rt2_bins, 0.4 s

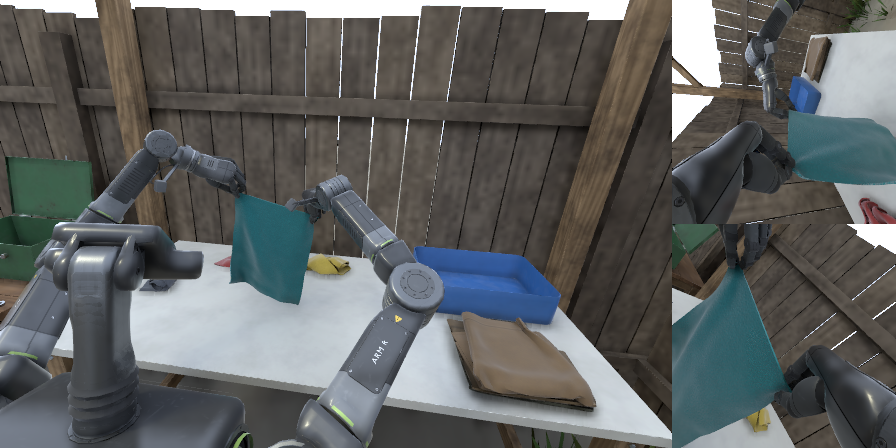R 716 -110 330, 47 12 -88, 72 52 46, 0, tips 14 38 124, 21 50 125, 3 48 126, -13 47 122, -28 49 109. L 678 104 403, 68 -16 -72, 8 99 -14, 0, tips 12 -41 124, 23 -49 125, 3 -52 127, -12 -47 121, -27 -49 110. Base. Camera -146 -290 641, 93 11 -35, 13 -99 4

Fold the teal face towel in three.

0 146 120 147 124 100 106 255 128 128 128 128 128 128 128 128 128 128 128 128 128 128 128 167 132 106 137 117 146 255 128 128 128 128 128 128 128 128 128 128 128 128 128 128 128 128 128 128
